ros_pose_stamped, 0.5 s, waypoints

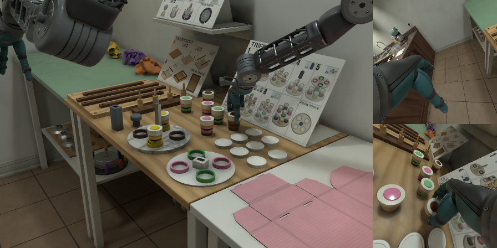R 214 -383 54, -1 0 -100, 58 -82 0, 54, tips 15 13 124, 24 83 126, 7 81 125, -10 40 66. L 633 148 282, 0 0 -100, -100 0 0, 96, tips 15 12 123, 21 -106 124, 4 -106 125, -13 -107 122. Base. Camera -246 750 551, 46 -79 -40, -87 -50 -1
right_pose: {position: {x: 0.2142, y: -0.3828, z: 0.0535}, orientation: {x: 0.953, y: 0.302, z: -0.004, w: 0.000}}
right_gripper: {position: 0.0543}
right_thumb: {thumb_x: 0.0152, thumb_y: 0.0125, thumb_z: 0.1242}
right_index: {index_x: 0.0238, index_y: 0.0828, index_z: 0.1256}
right_middle: {middle_x: 0.0065, middle_y: 0.0809, middle_z: 0.1255}
right_ring: {ring_x: -0.0097, ring_y: 0.0400, ring_z: 0.0655}
left_pose: {position: {x: 0.6325, y: 0.1476, z: 0.2822}, orientation: {x: 0.707, y: -0.707, z: 0.000, w: 0.000}}
left_gripper: {position: 0.0960}
left_thumb: {thumb_x: 0.0150, thumb_y: 0.0120, thumb_z: 0.1231}
left_index: {index_x: 0.0211, index_y: -0.1056, index_z: 0.1242}
left_middle: {middle_x: 0.0040, middle_y: -0.1062, middle_z: 0.1253}
left_ring: {ring_x: -0.0126, ring_y: -0.1069, ring_z: 0.1215}
base: {forward: 0.0000, left: 0.0000, turn_left: 0.000}

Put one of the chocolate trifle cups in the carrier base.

right_pose: {position: {x: 0.2142, y: -0.3828, z: 0.0495}, orientation: {x: 0.953, y: 0.302, z: -0.003, w: 0.000}}
right_gripper: {position: 0.0399}
right_thumb: {thumb_x: 0.0152, thumb_y: 0.0173, thumb_z: 0.1243}
right_index: {index_x: 0.0238, index_y: 0.0730, index_z: 0.1256}
right_middle: {middle_x: 0.0065, middle_y: 0.0728, middle_z: 0.1255}
right_ring: {ring_x: -0.0098, ring_y: 0.0404, ring_z: 0.0645}
left_pose: {position: {x: 0.6323, y: 0.1481, z: 0.2821}, orientation: {x: 0.707, y: -0.707, z: 0.000, w: 0.000}}
